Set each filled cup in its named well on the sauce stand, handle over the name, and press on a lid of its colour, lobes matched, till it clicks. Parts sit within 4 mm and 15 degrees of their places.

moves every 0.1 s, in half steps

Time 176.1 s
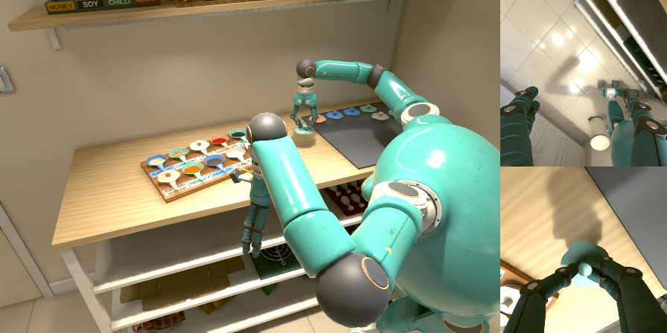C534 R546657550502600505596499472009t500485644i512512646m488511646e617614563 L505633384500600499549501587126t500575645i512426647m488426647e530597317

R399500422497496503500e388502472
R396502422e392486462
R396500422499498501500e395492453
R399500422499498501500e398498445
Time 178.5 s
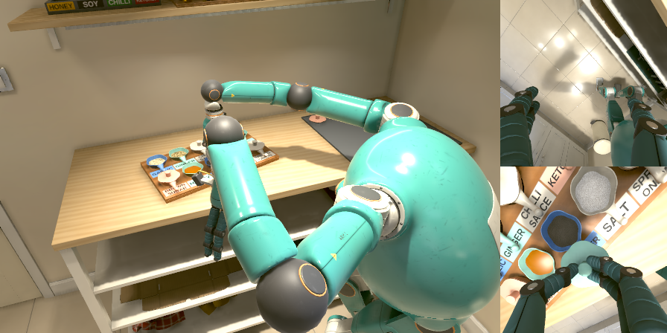C534 R464658501500600501597500476009t500485644i512512646m488511646e536612518 L482633382500600499550501587126t500575645i512426647m488426647e507598316

B544530499
B539527499
B531521499
B521514500
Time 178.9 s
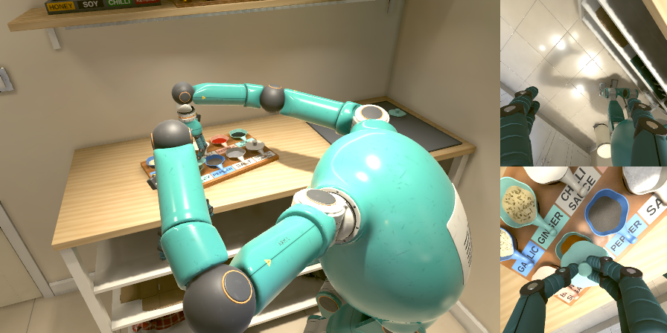C534 R442658500501600502597500476009t500485644i512512646m488511646e515612516 L461633381500600499550500587126t500575645i512426647m488426647e485598314

R506498500500500500500 B509506500
hold
hold
hold
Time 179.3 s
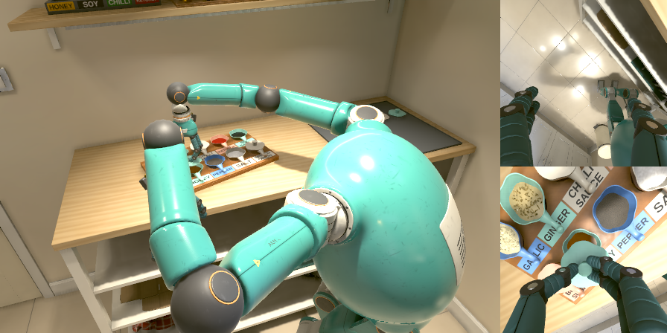C534 R441657500501600502597500476009t500485644i512512646m488511646e512612516 L459632381500600499550501587126t500575645i512426647m488426647e483598314

hold
hold
hold
hold
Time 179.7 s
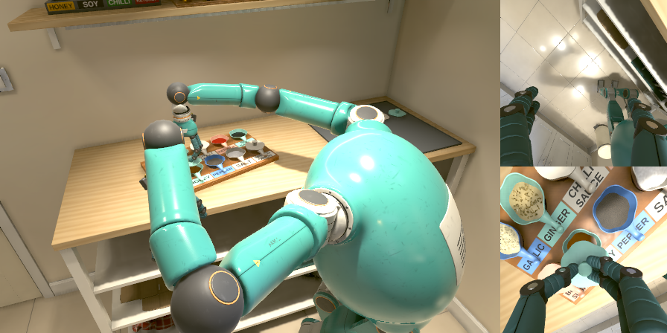C534 R440658500501600502597500476009t500485644i512512646m488511646e512612516 L459633381500600499550501587126t500575645i512426647m488426647e483598314

hold
hold
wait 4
R503500500
hold
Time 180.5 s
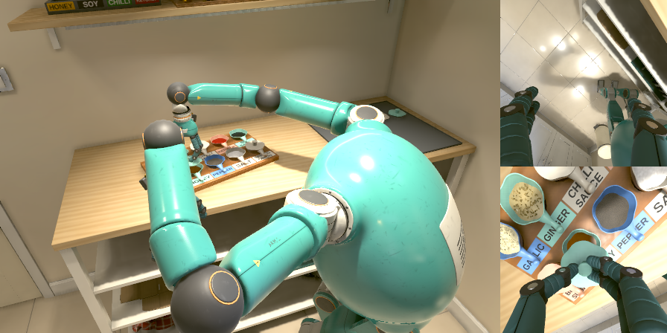C534 R441658500501600502597500476009t500485644i512512646m488511646e512612516 L459633381500600499550501587126t500575645i512426647m488426647e483598314

hold
hold
R500508506507500502500
R501518513514498503500
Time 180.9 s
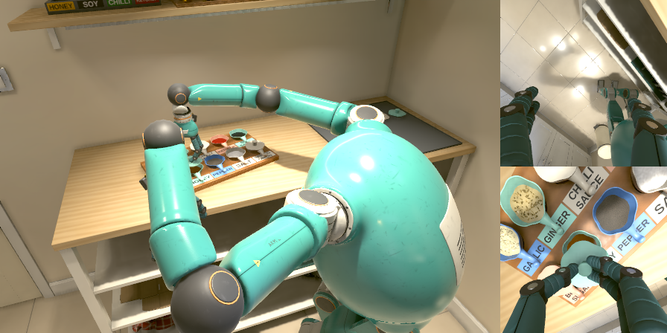C534 R441659501500600505597501476009t500485644i512512646m488511646e513612517 L459633381500600499550501587126t500575645i512426647m488426647e483598314

R501524516517498503500
R501526513518498505500
R500526508514498503500
R500524506
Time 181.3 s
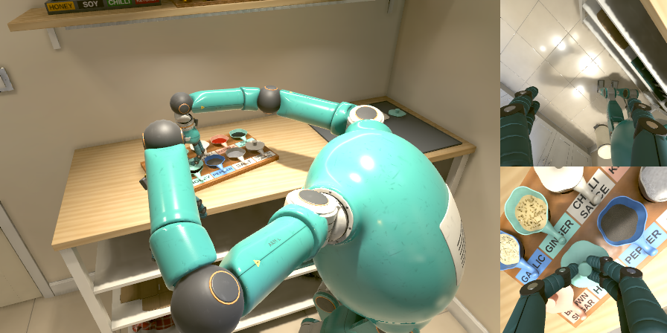C534 R441663503497599515597506478009t500485644i512512646m488511646e513614519 L459633381500600499550501587126t500575645i512426647m488426647e483598314

R500520500
R500514500
R500510500
R500510500
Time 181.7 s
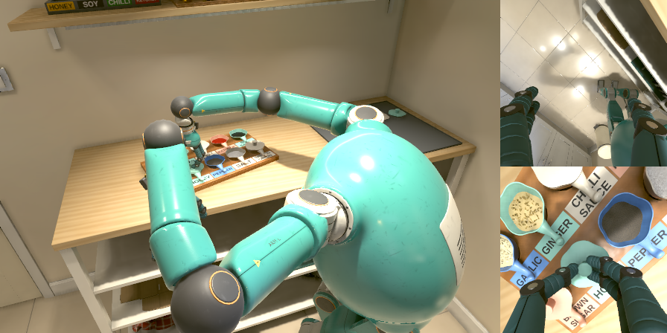C534 R441667504497599516597506478009t500485644i512512646m488511646e513616519 L459633381500600499550501587126t500575645i512426647m488426647e483598314

R500514500m500491497
R500518500
R500520500
R499522501
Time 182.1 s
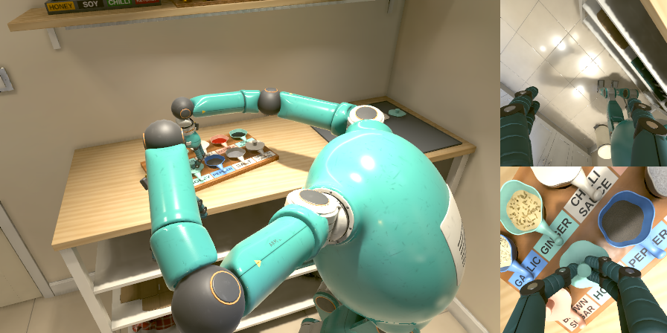C534 R441668503497599516597507478007t500485644i512510645m488510644e513616519 L459633380500600499550501587126t500575645i512426647m488426647e483598314

R499522501
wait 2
R499516501t500507498i500497499m500496500
R499512501t500499500i500501500m500500501
R499508501t500498500i500502500m500502500
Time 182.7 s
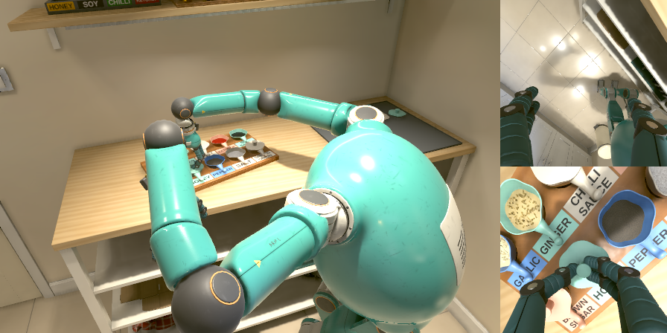C534 R441668503497599515597506478008t500484645i512509645m488510644e513616519 L459633380500600499550501587126t500575645i512426647m488426647e483598314

R499502501t500497500i500503500m500503501
R499498501t500497500i500504500m500505501
R500492500t500497500i500504500m500505501
R500492500t500499500i500503500m500505501
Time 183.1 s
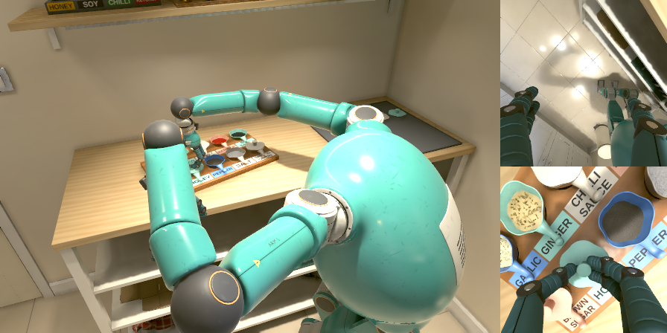C534 R441667503497599516597506478016t500481645i512513645m488514644e513616519 L459633381500600499550501587126t500575645i512426647m488426647e483598314

Rm500503500
Rt500499500i500504500m500502500
Ri500505501m500503501
R500498500t500495501i500508501m500506502
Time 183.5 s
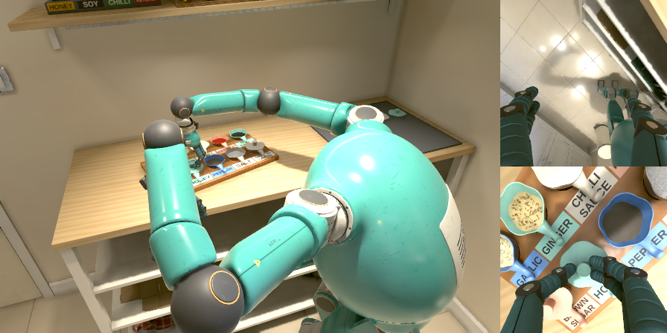C534 R441667504497599516597506478020t500480645i512517646m488517645e513616519 L459633381500600499550501587126t500575645i512426647m488426647e483598314

R501482501t500490501i500513501m500512502
R507464504
R528462520t500493500
R553470541499500499500m500504500
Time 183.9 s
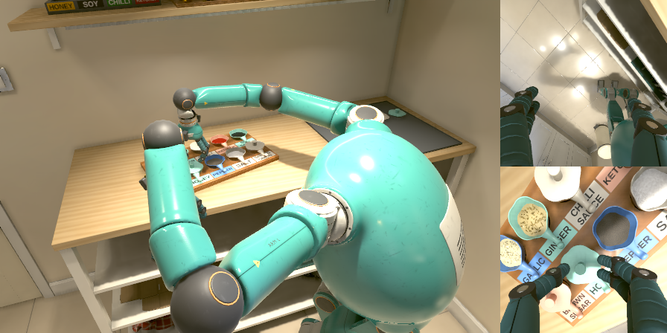C534 R445660507497599516597507478040t500470646i512528646m488528646e515612522 L459633380500600500550500587126t500575645i512426647m488426647e483598314

R577486562497498500500
R592496575497498500500
R602500580497498497500
R602500580497498497500
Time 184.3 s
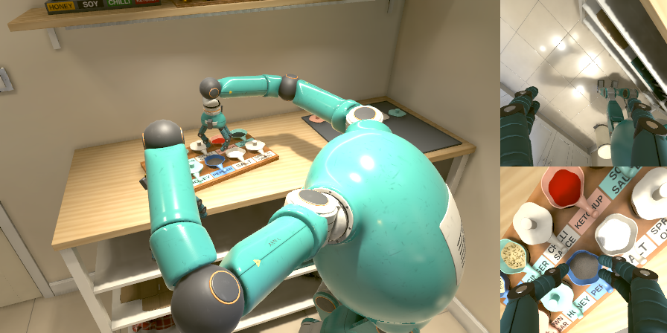C534 R465659523497599514598506480042t500470646i512529646m488529646e533612542 L459633381500600500550500587126t500575645i512426647m488426647e483598314

R600500578496498499500
R602502580496496499500
R602500580494496497500
R600500578
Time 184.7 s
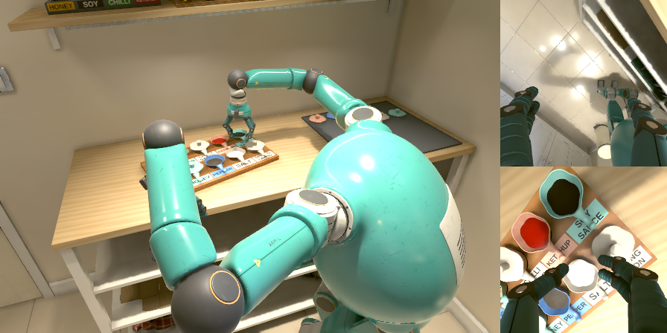C534 R487659540497599511598505482042t500470646i512529646m488529646e557613555 L459633381500600500550500587126t500575645i512426647m488426647e483598314

R599500580496498499500
R599500580496496499500
R602500580496496499500
R600500578496496499500
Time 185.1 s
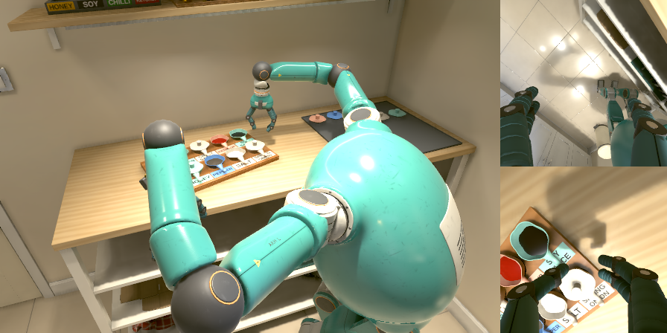C534 R509659558498600508599504484042t500470646i512529646m488529646e582610560 L459633381500600500550500587126t500575645i512426647m488426647e483598314

R600500581
R600498581496498499500
R599498580496496499500
R599500580
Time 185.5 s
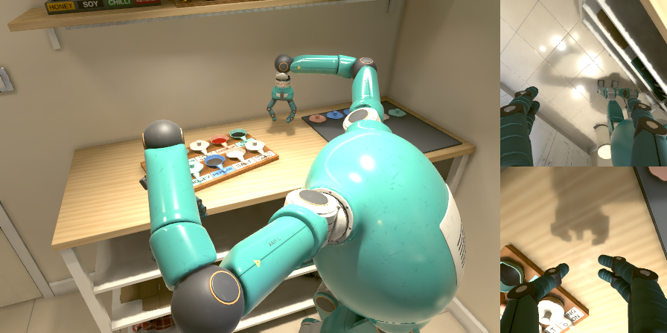C534 R531659575499600505599502487042t500470646i512529646m488529646e603604556 L459633381500600500550500587126t500575645i512426647m488426647e483598314

R599500580497498500500
R599500580497498500500
R600500581497496500500
R600500581
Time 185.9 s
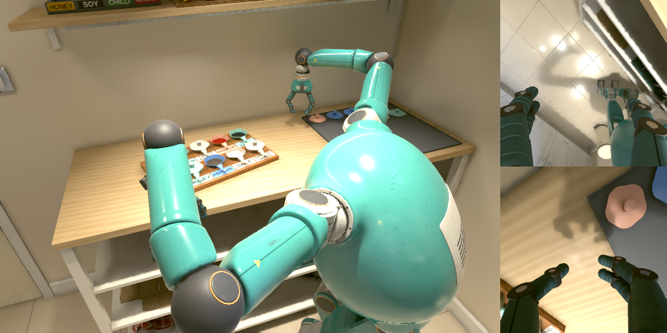C534 R553659593499600502599502488042t500470646i512529646m488529646e615599550 L459633381500600500550500587126t500575645i512426647m488426647e483598314

R597500578499498499500
R592504573499498499500e514502495
R575516561499498499500
R556528546
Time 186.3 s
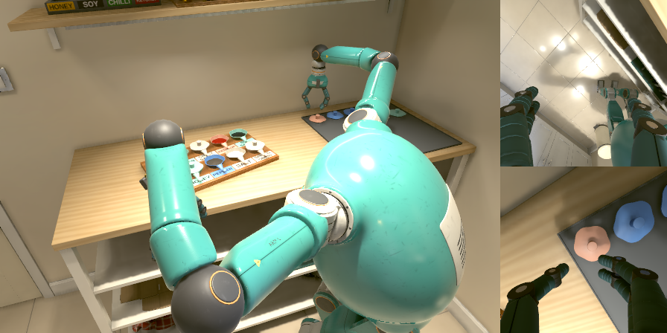C534 R571661607499600500599501490042t500470646i512529646m488529646e619598548 L459633381500600500550501587126t500575645i512426647m488426647e483598314

R532534528
R514528512
R503516503
R500506500500498500500
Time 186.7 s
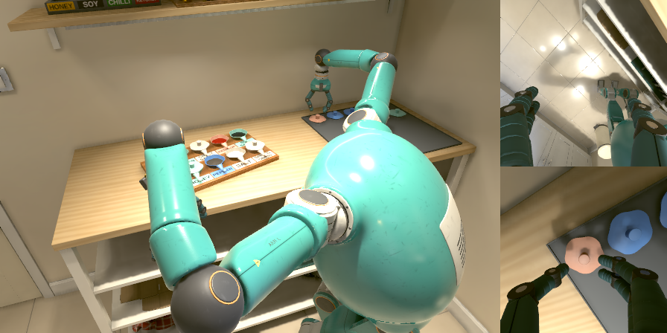C534 R574666610500600500599500490042t500470646i512529646m488529646e618599549 L459633381500600499550501587126t500575645i512426647m488426647e483598314

hold
hold
hold
R501510501t500505500i500496500m500495500
R501520504501502499500
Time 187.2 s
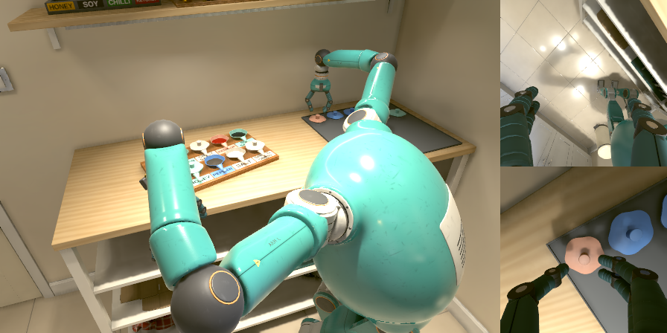C534 R574667610500600500600500491041t500470646i512529646m488529646e618599549 L459633381500600499550501587126t500575645i512426647m488426647e483598314

R500528503t500505500i500496500
R499530501t500505500i500496500m500495500
R500526500t500505500i500496500m500495500
R501520501t500505500i500496500
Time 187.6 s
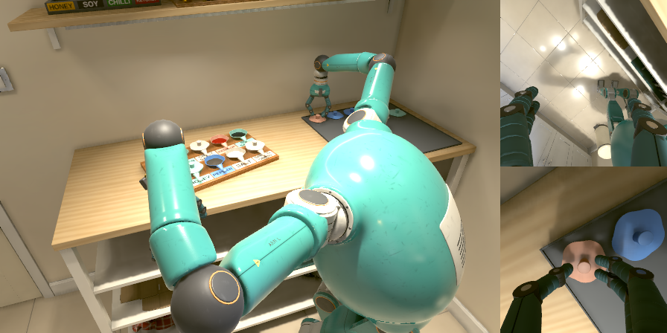C534 R574673610500600500599500490029t500477645i512524646m488522646e617600550 L459633381500600499550501587126t500575645i512426647m488426647e483598314

R500510500t500505500i500496500m500495500
R500502500t500505500i500496500m500495500
Rt500505500i500496500
Rt500505500i500496500m500495500
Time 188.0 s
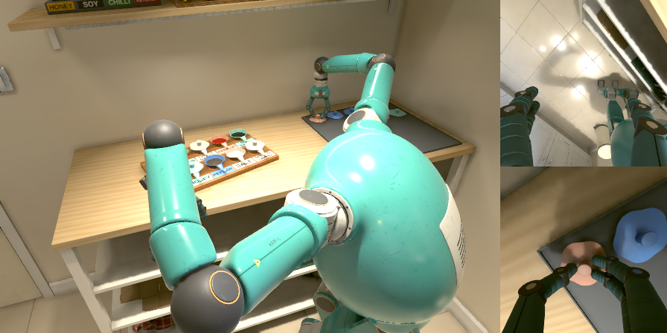C534 R574674610500600500599500490018t500483645i512519646m488517646e617600550 L459633381500600499550501587126t500575645i512426647m488426647e483598314

R500500500t500505500i500496500m500495500
Rt500505500i500496500m500495500
Rt500499500i500496500m500501500
Ri500496500
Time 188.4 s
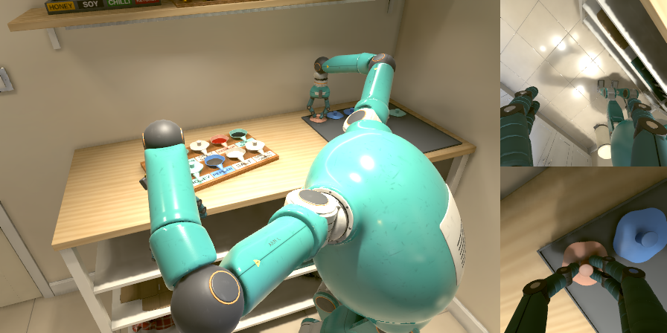C534 R574674610500600500599500490012t500486646i512515646m488515647e617600550 L459633381500600499550501587126t500575645i512426647m488426647e483598314

Ri500495500m500501499
Ri500495500
R500496500t500502500i500499500m500498500
R500482500t500507498i500498499m500495499
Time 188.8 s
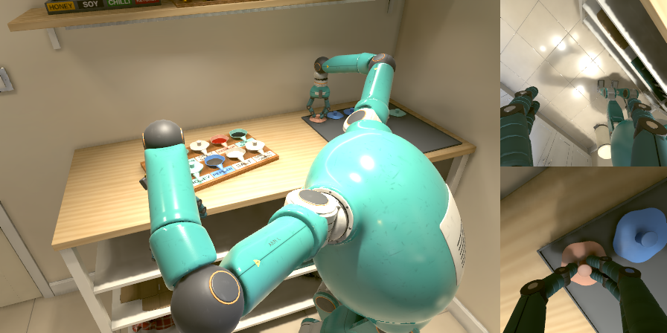C534 R574674610500600500599500490013t500483646i512512647m488516646e617600550 L459633381500600499550501587126t500575645i512426647m488426647e483598314

R499462499t500509497i500497498m500494498
R492438494500498500500i500495498m500494498
R478426488499496499500t500508496i500494497m500493497
R444440471499492499500t500508496i500493497m500493497
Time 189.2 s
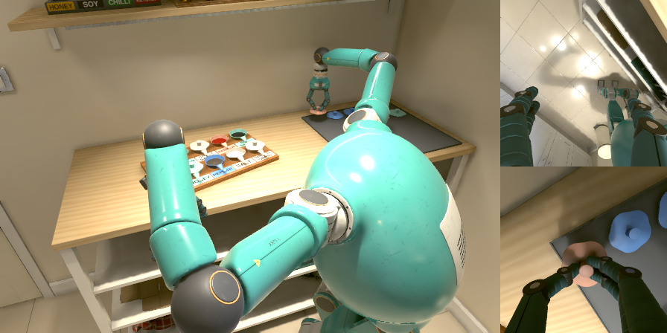C534 R572662609500600500600500491008t500488645i512512646m488514646e618598549 L459633381500600499550501587126t500575645i512426647m488426647e483598314

R408464453500488500500i500492497m500492497
R391484444500484500500t500508497
R385496441499484499500m500492497
R384502443499482499500t500509497i500492497
